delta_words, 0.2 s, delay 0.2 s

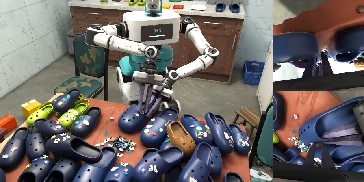R 27 650 906, -17 87 -47, 95 27 16, 19. L 43 694 925, -54 36 -76, 82 0 -58, 18. Camera 732, 0 52 85, 100 0 0

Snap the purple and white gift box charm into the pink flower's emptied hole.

R left 1 down 1 tipaway 0 open 15 L right 0
